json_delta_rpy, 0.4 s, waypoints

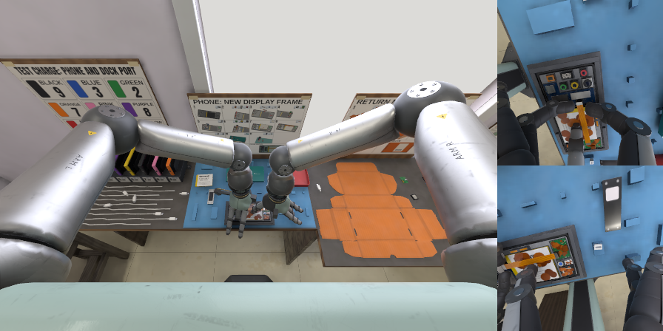R 403 -94 28, 0 -2 -100, -15 -99 2, 126, tips 0 -77 144, 23 102 130, 0 74 147, -23 97 134. L 428 25 13, -1 0 -100, 97 -26 -1, 13, tips 0 16 128, 23 -103 129, 0 -15 131, -23 -103 129. Base. Head 0 54. Camera 127 -1 721, 59 0 -81, 0 -100 0

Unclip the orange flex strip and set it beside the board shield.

{"right": {"position": {"x": -1.1, "y": -1.3, "z": -8.1}, "rotation": {"roll": -1.3, "pitch": 0.3, "yaw": -0.1}, "thumb": {"thumb_x": 0.0, "thumb_y": 3.4, "thumb_z": 1.3}, "index": {"index_x": 0.0, "index_y": 1.2, "index_z": -0.9}, "middle": {"middle_x": 0.0, "middle_y": -0.1, "middle_z": 0.1}, "ring": {"ring_x": 0.0, "ring_y": 3.5, "ring_z": -3.3}}, "left": {"position": {"x": -0.1, "y": -0.2, "z": -1.7}, "rotation": {"roll": 0.5, "pitch": 0.0, "yaw": -0.5}, "grip": 0.03, "thumb": {"thumb_x": 0.0, "thumb_y": -3.9, "thumb_z": 1.0}, "index": {"index_x": 0.0, "index_y": 0.5, "index_z": -0.2}, "middle": {"middle_x": 0.0, "middle_y": 5.0, "middle_z": 0.0}, "ring": {"ring_x": 0.0, "ring_y": -0.1, "ring_z": -0.1}}, "base": {"forward": 0.1, "left": 0.0, "turn_left": 0.0}, "head": {"pan": 0.2, "tilt": 0.0}}
